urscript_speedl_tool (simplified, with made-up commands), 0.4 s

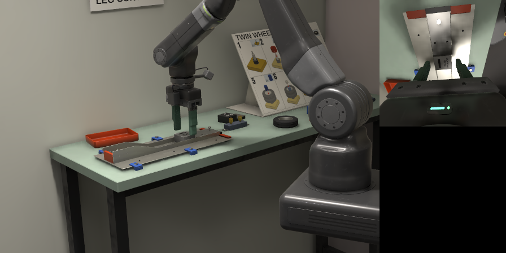R -36 488 1751, 0 100 0, 60 0 -80, 64. Camera 535, -1 27 96, 100 5 0

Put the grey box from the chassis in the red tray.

speedl(in_tool([0.001, 0.000, 0.022, 0.00, 0.00, 0.00]), a=5)
rq_move(106)
